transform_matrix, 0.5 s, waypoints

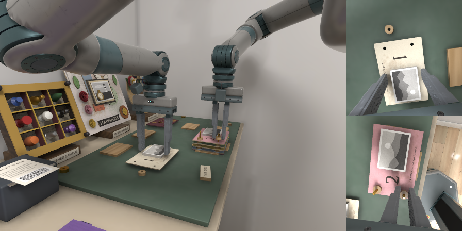R 422 -118 74, 0 0 -100, -91 -42 0, 19. L 527 82 45, 0 0 -100, 91 41 0, 77. Base. Camera 37 490 295, 69 -69 -22, -70 -71 3
right matrix: 0.422 -0.906 -0.001 0.422 -0.906 -0.422 -0.001 -0.118 0.001 0.001 -1.000 0.074; gripper: 0.019
left matrix: -0.411 0.912 -0.002 0.527 0.912 0.411 0.000 0.082 0.001 -0.002 -1.000 0.045; gripper: 0.077
base: 0.000 0.000 0.000

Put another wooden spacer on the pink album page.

right matrix: 0.423 -0.906 0.001 0.422 -0.906 -0.423 0.000 -0.118 0.001 -0.001 -1.000 0.064; gripper: 0.013
left matrix: -0.411 0.912 -0.001 0.527 0.912 0.411 0.000 0.082 0.001 -0.001 -1.000 0.036
